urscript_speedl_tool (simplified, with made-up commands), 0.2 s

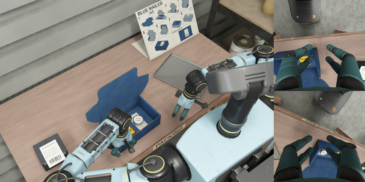R 197 1045 722, -19 98 -2, -42 -10 -90, 36, tips 19 -26 131, 19 26 131, -19 26 131, -19 -25 131. L -61 1044 542, 0 100 1, -85 0 -53, 36, tips 19 26 131, 19 -26 131, -19 -26 131, -19 26 131. Base. Camera 1193, 0 78 63, 100 0 0

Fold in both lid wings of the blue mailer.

right: speedl(in_tool([-0.121, -0.112, -0.038, -0.12, -0.12, -0.49]), a=5)
right: rq_move(173)
right: set_thumb([0.000, 0.000, 0.000])
right: set_index([0.000, 0.000, 0.000])
right: set_middle([0.000, 0.000, 0.000])
right: set_ring([0.000, 0.000, 0.000])
left: speedl(in_tool([-0.073, 0.056, -0.029, 0.16, -0.19, 0.48]), a=5)
left: rq_move(174)
left: set_thumb([0.000, 0.000, 0.000])
left: set_index([0.000, 0.000, 0.000])
left: set_middle([0.000, 0.000, 0.000])
left: set_ring([0.000, 0.000, 0.000])
set_base([0.000, 0.000, 0.00])
